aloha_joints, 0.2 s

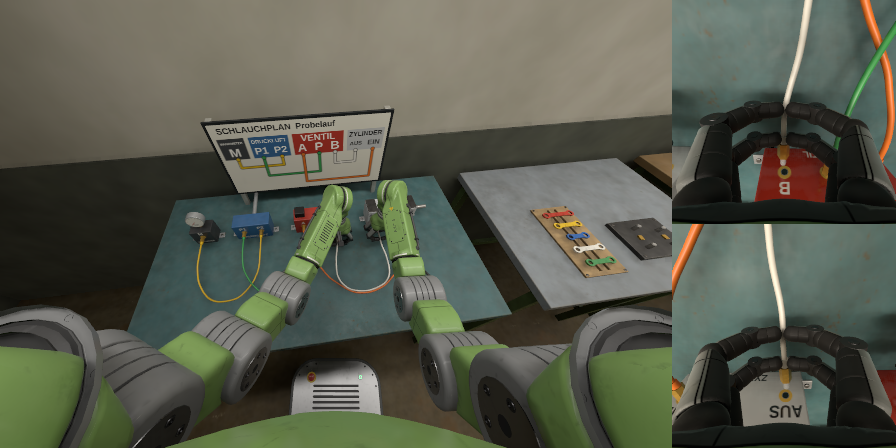R joints -3 16 27 58 139 121 44, 587 -168 34, 4 1 -100, -14 99 0, 1, tips 18 -9 131, 18 8 131, -18 10 129, -18 -10 130. L joints -23 25 14 61 137 121 79, 564 -3 33, 4 0 -100, -13 99 0, 0, tips 19 9 131, 18 -8 131, -18 -10 130, -18 10 130. Torso joints 821. Base. Head 0 54. Camera 108 -1 778, 59 0 -81, 0 -100 0
[-0.403, 0.436, 0.245, 1.069, 2.396, 2.116, 1.376, 0.00, 0.019, 0.009, 0.131, 0.018, -0.008, 0.131, -0.018, -0.010, 0.130, -0.018, 0.010, 0.130, -0.057, 0.282, 0.466, 1.004, 2.423, 2.112, 0.767, 0.01, 0.018, -0.009, 0.131, 0.018, 0.008, 0.131, -0.018, 0.010, 0.129, -0.018, -0.010, 0.130, 0.821, 0.000, 0.000, 0.000, 0.001, 0.942]

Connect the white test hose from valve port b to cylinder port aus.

[-0.395, 0.459, 0.236, 1.046, 2.402, 2.110, 1.372, 0.00, 0.019, -0.001, 0.126, 0.018, 0.006, 0.122, -0.018, 0.002, 0.123, -0.018, -0.001, 0.123, -0.063, 0.318, 0.449, 0.972, 2.415, 2.110, 0.785, 0.00, 0.018, 0.000, 0.125, 0.018, -0.006, 0.123, -0.018, 0.000, 0.123, -0.018, 0.001, 0.124, 0.821, 0.000, 0.000, 0.000, -0.001, 0.941]
